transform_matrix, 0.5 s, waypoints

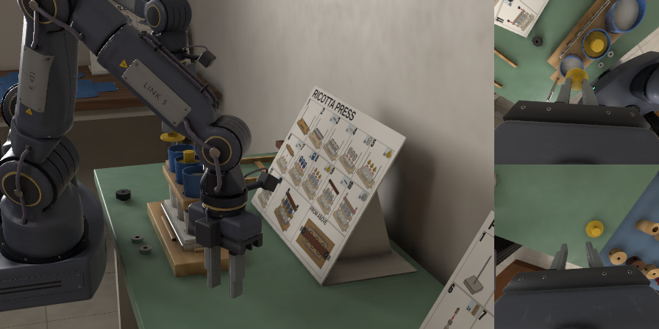R 316 -459 104, -1 0 -100, 51 -86 -1, 35. L 332 14 223, 0 0 -100, -77 -64 0, 20. Base. Camera 61 -1455 645, 26 91 -32, 96 -28 0
right matrix: 0.862 0.506 -0.006 0.316 0.506 -0.862 0.005 -0.459 -0.003 -0.007 -1.000 0.104; gripper: 0.035
left matrix: 0.640 -0.768 -0.005 0.332 -0.768 -0.640 0.001 0.014 -0.004 0.003 -1.000 0.223; gripper: 0.020
base: 0.000 0.000 0.000

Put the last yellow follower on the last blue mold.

right matrix: 0.867 0.499 0.000 0.346 0.499 -0.867 0.001 -0.501 0.001 -0.001 -1.000 0.081
left matrix: 0.632 -0.775 -0.001 0.347 -0.775 -0.632 -0.006 0.011 0.004 0.004 -1.000 0.215; gripper: 0.010
